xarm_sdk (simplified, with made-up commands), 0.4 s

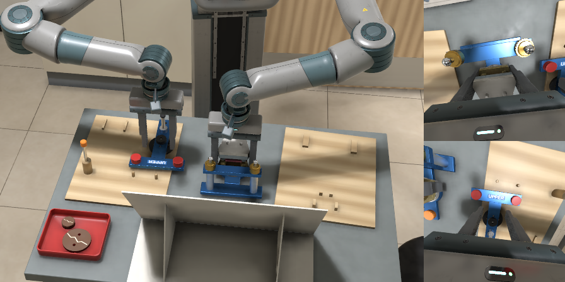R 488 -245 62, 0 0 -100, -18 -98 0, 60. L 566 -57 38, 0 0 -100, -18 -98 0, 80. Base. Camera 1819 -236 1342, -72 7 -69, 8 100 1
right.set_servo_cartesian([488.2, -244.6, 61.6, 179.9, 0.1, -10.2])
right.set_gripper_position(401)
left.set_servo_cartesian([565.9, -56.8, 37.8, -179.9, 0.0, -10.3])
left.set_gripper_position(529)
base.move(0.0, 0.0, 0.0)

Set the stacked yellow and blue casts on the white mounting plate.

right.set_servo_cartesian([489.6, -244.8, 39.7, 179.9, 0.1, -10.2])
left.set_servo_cartesian([566.0, -56.8, 38.8, -179.8, 0.0, -10.3])
left.set_gripper_position(462)
